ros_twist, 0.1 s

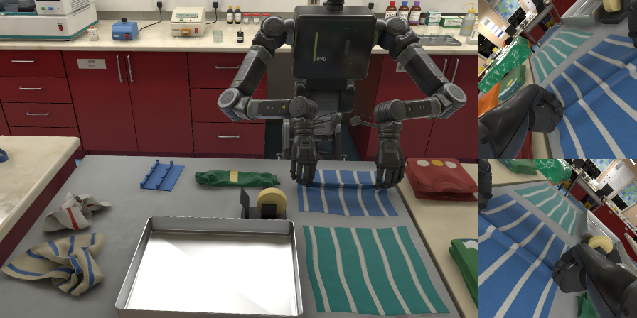R 539 -116 824, 3 0 -100, 100 2 3, 0, tips 15 46 122, 19 57 125, 4 54 124, -13 51 121, -28 53 109. L 550 104 823, 3 0 -100, -100 9 -3, 0, tips 17 -48 121, 24 -57 125, 4 -51 123, -13 -51 122, -28 -53 109. Base. Camera 1604 -273 1520, -86 -5 -51, -5 100 0

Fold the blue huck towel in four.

right_twist: {linear: {x: 0.007, y: 0.002, z: 0.110}, angular: {x: 0.00, y: 0.01, z: 0.12}}
right_gripper: {position: 0.000}
right_thumb: {thumb_x: 0.000, thumb_y: 0.000, thumb_z: 0.000}
right_index: {index_x: 0.000, index_y: 0.000, index_z: 0.000}
right_middle: {middle_x: 0.000, middle_y: 0.000, middle_z: 0.000}
right_ring: {ring_x: 0.000, ring_y: 0.000, ring_z: 0.000}
right_little: {little_x: 0.000, little_y: 0.000, little_z: 0.000}
left_twist: {linear: {x: 0.008, y: -0.001, z: 0.105}, angular: {x: 0.01, y: 0.05, z: 0.07}}
left_gripper: {position: 0.000}
left_thumb: {thumb_x: 0.000, thumb_y: 0.000, thumb_z: 0.000}
left_index: {index_x: 0.001, index_y: 0.010, index_z: -0.005}
left_middle: {middle_x: 0.000, middle_y: 0.000, middle_z: 0.000}
left_ring: {ring_x: 0.000, ring_y: 0.000, ring_z: 0.000}
left_little: {little_x: 0.000, little_y: 0.000, little_z: 0.000}
cmd_vel: {linear: {x: 0.000, y: 0.000}, angular: {z: 0.00}}
